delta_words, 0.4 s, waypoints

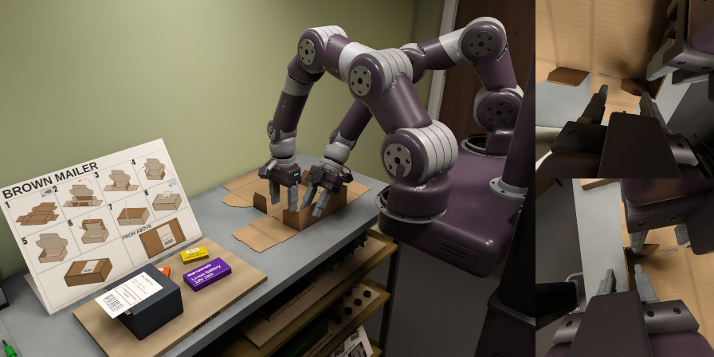R 109 623 1012, -43 81 -40, -68 0 73, 36. L 31 605 1022, 2 100 -2, 69 -2 -73, 59. Base. Camera 682, -1 46 89, 100 3 0

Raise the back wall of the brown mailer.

R right 0 tipnear 1 close 34 L down 7 near 1 tipaway 1 ccw 1 tipleft 1 close 1 B500500500
